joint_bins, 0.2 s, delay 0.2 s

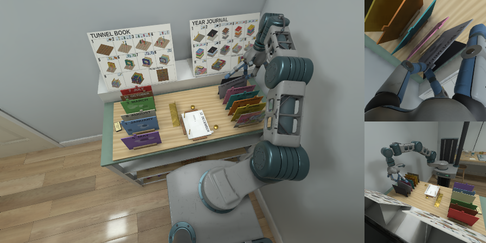R joints 78 -62 50 46 5 84 -24, 584 -312 187, 1 -1 -100, 100 5 0, 1, tips 0 -9 158, 121 0 141, 0 10 158, -122 0 140. Torso joints 584. Base. Head -10 58. Camera 7 151 742, 52 -9 -85, -17 -99 0

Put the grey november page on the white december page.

119 121 113 147 149 122 124 0 128 128 128 128 128 128 128 128 128 129 128 129 128 128 128 128 128 128
